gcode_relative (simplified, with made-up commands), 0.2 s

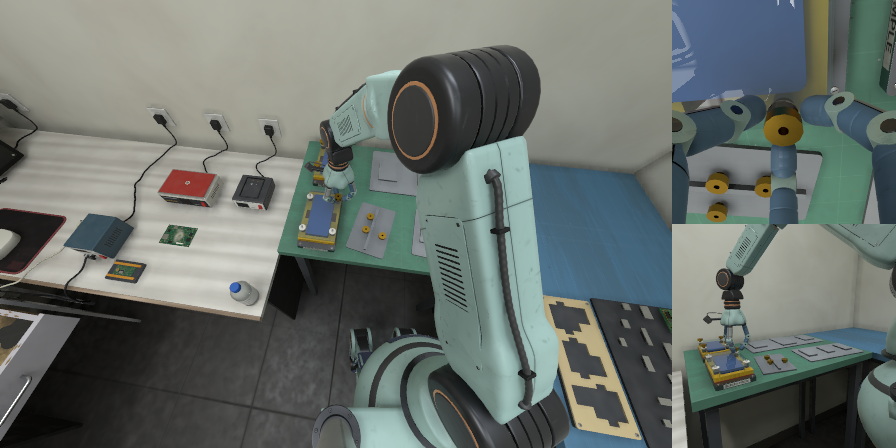R 488 200 889, 0 0 -100, 71 -70 0, 26, tips 0 -21 147, 18 10 146, -18 10 146. Base. Camera 39 210 1503, 49 0 -87, -1 -100 0

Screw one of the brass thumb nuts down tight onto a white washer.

G91 G1 X-0.7 Y0.1 Z0.0 A0.0 B-0.1 C24.8 S27.0
M100 (index) 1.6 1.2 0.2
